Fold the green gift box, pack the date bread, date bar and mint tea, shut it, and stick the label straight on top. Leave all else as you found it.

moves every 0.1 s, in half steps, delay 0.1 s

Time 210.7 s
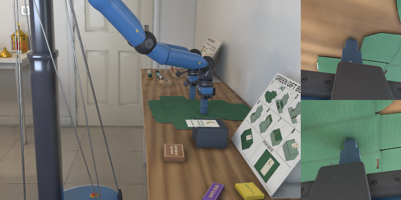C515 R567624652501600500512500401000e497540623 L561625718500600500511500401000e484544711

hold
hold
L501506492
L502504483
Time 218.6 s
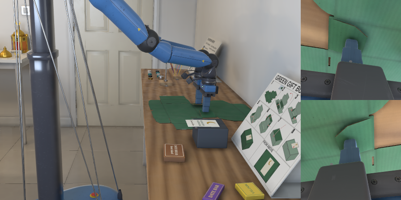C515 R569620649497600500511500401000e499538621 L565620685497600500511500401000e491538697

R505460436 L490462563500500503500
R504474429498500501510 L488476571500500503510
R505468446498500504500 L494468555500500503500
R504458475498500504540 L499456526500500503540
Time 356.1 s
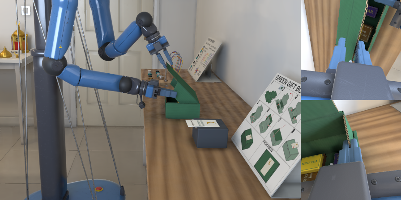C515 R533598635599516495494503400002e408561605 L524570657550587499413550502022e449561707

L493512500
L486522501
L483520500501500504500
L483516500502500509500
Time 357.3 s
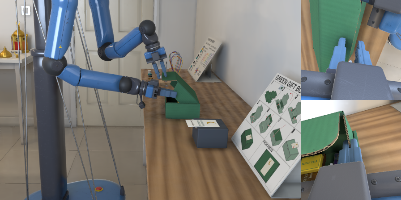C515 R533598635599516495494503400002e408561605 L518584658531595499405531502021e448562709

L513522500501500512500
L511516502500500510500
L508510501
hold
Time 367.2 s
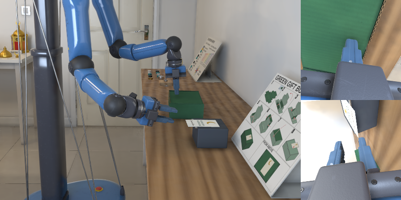C515 R526598562589526538473596499030e434563606 L535602662511599499401511502000e462557704

L532468576500500500528
L540476600
L543480610
L540488613
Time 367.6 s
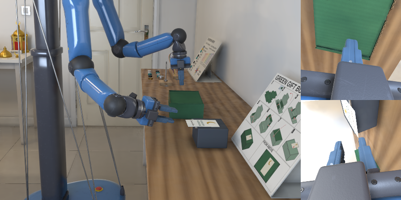C515 R526598562589526538473596499030e434563606 L543595679511599499401511502000e465557709

L539494608
L532496589
L524498565
L512500536
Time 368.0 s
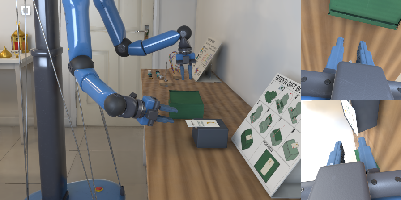C515 R526598562589526538473596498030e434563606 L551594701510599499401510502028e468557715

hold
L500498500
hold
hold
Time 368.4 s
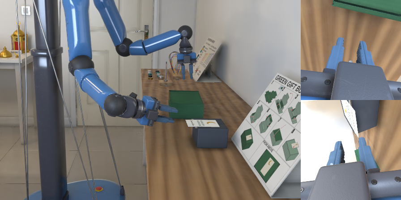C515 R526598562589526538473596499030e434563606 L552594704511599499401511502028e469557717

hold
L499500498
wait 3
R510522503500502497500
R522540506499502496500
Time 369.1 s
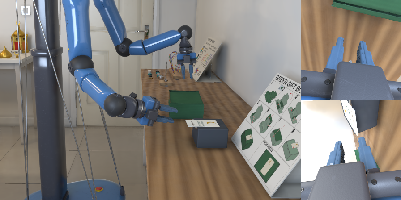C515 R526598562589526538473596499030e434563606 L552594703511599499401511502028e469557717

R542532506499502496500
R555516504
R554506502
R544502502500500500500
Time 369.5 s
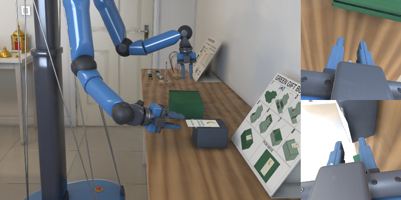C515 R534605563590523537476597499030e438562602 L551594703511599499401511502028e469557717

R526500501
hold
hold
R498500501500500500470
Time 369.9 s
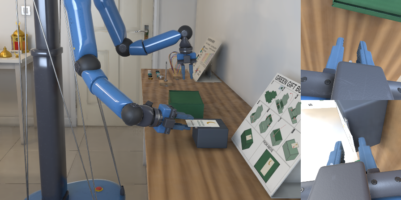C515 R541605564590523537476597499030e441561599 L552594703511599499401511502028e469557717

hold
hold
hold
hold
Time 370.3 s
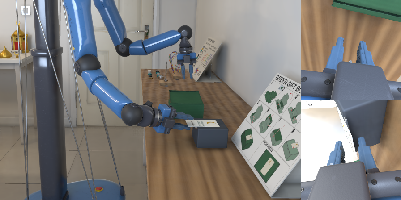C515 R541605564590523537476597499021e441561599 L552594703511599499401511502028e469557717

hold
hold
hold
hold
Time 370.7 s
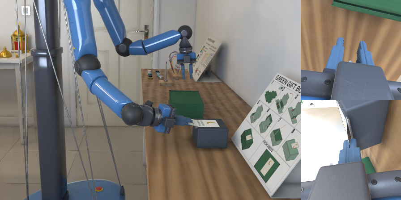C515 R541605564590522538476597499000e441561599 L551594703511599499401511502028e469557717

hold
R497498500
R497490500 L500498497
R497476500
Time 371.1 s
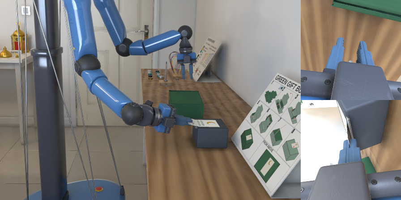C515 R541604564590523538476597499000e441561599 L552594703511599499401511502028e469557717

R497464500
R500454500
R500450507
R503460540501500494500
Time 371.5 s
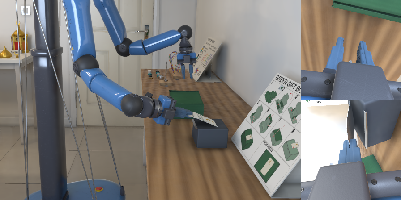C515 R541596564590523537475597499000e439562601 L551593703511599499401511502028e469556716

R505470576499500488500
R503476600499502488500
R501476612500502493500
R499480616 L498500501
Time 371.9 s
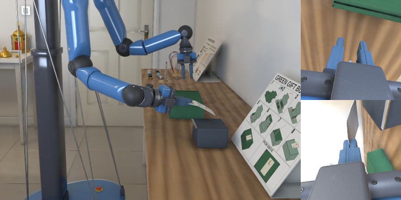C515 R542589581591518536481598498000e432564612 L552594703511599499401511502028e469556716

R498484614502502499500
R498488614501502502500
R498492614501502504500
R496494615500502507500
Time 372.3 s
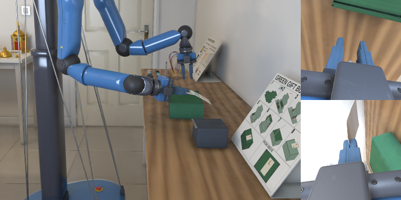C515 R542586607592519535481598499000e418563620 L552594703511599499401511502028e469557717

R495496614500502510500
R495498604500502513500
R495498594500500513500
R495500586502500513500
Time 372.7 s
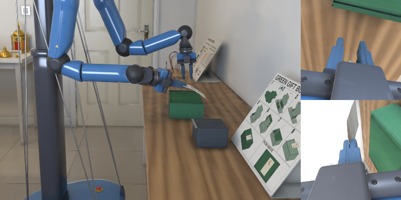C515 R541585631591526533472596499000e408562617 L551594703511599499401511502028e469557716

R495500584502500513500
R497500582501500514500
R495500574501502514500
R496500561502502513500
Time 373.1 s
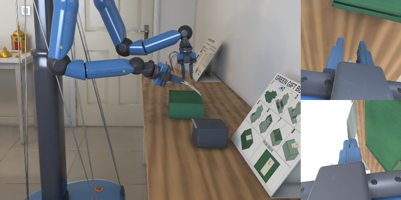C515 R540585650588535533463593500000e410562611 L552594703511599499401511502028e469557716

R496500535502502509500
R498500511
hold
hold
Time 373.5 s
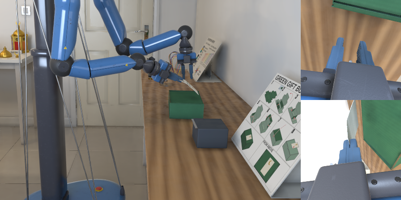C515 R539585656586540532458591501000e414562609 L552594703511599499401511502028e469557717

hold
hold
R498516501
R498530501 L499500496
R498532501 L500498473
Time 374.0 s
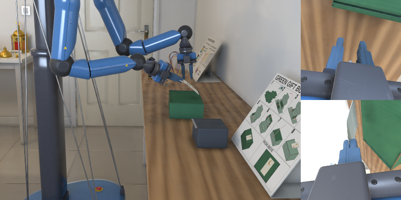C515 R539587656586540532458591501000e414562609 L552594703511599499401511502028e469557717

R497530500 L499498446
R493528498 L499500428
R487526500 L499500418
R486526501 L496502415
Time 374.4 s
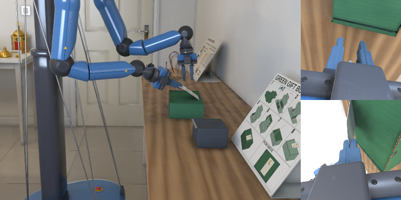C515 R539593656586540532458591501000e413562609 L551594695511599499401511502028e470556713

R487526500 L498504417500500500500
R490528500 L498508417
R493528500 L499510418
R496524501 L497518420
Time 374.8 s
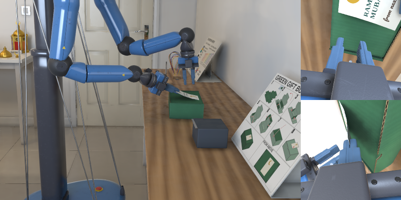C515 R536600656586540532458591501000e412562608 L551595674511599500401511502028e473553705

R497518500 L499524426
R498510501 L498534444
L499538466
L498532484
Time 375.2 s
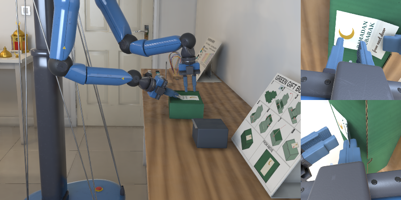C515 R535604656586539532458591501000e412562608 L551600658510599500401510502028e476550698

L499520496
L500512500
L501508502
L501508502
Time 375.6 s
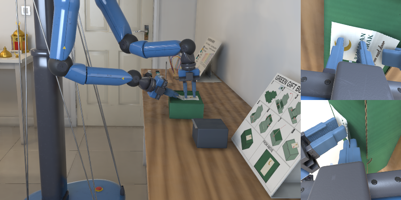C515 R535604656586540532458591501000e412562608 L550606656510599500401510502028e476550697

R500498500500500500515 L500508500
R498496501 L498508501
R498492501
R498490501
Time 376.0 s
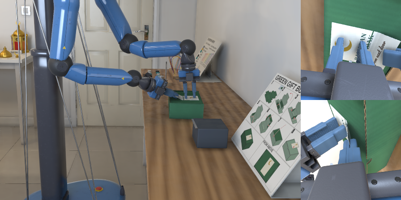C515 R535604656586540532457590501000e412562609 L550606656510599500401510502028e476550697

R497488500
R493496500
R493496500 L501506502
R484496499 L498496501
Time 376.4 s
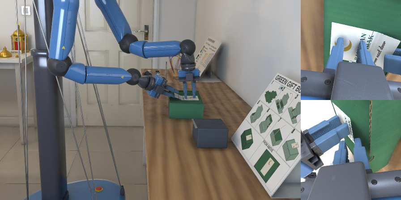C515 R534602656586540532458591501015e412562608 L550606656510599499401510502028e476550697

R473492498 L496484501
R458488491 L483478500
R450484480500500500515 L473480500
R460484460 L467492502
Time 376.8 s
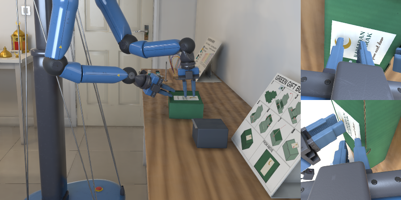C515 R528601655586540532458591501015e406561605 L549604656510599500401510502028e474551698

R477484442 L467502500
R485486434 L473508500
R487486432 L486512501
R486486431 L493516500
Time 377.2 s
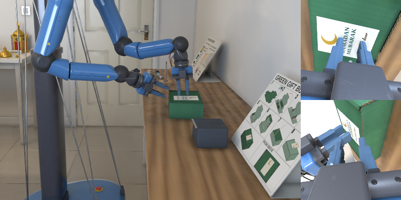C515 R522598646586540532457590501030e395557607 L542603656511599500401511502028e469554700

R487486432 L497512500
R489486438 L497510500
R492488456 L498508501
R496494481 L500508500
